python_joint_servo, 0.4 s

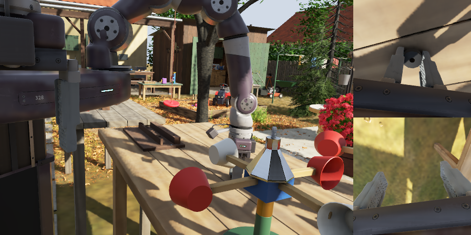R joints 13 1 26 125 0 28 10, 317 -248 262, 0 0 -100, 39 92 0, 94. L joints 30 50 37 81 0 14 -3, 386 373 18, -1 -1 -100, -45 89 0, 30. Torso joints 848. Base. Camera 569 -396 349, -45 87 -21, 89 46 5
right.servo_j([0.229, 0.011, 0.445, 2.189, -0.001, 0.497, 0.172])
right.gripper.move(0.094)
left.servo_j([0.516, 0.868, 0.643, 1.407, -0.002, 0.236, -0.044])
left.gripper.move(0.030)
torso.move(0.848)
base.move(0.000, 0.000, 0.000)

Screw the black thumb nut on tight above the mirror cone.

left.servo_j([0.514, 0.854, 0.641, 1.416, -0.001, 0.244, -0.042])
left.gripper.move(0.020)
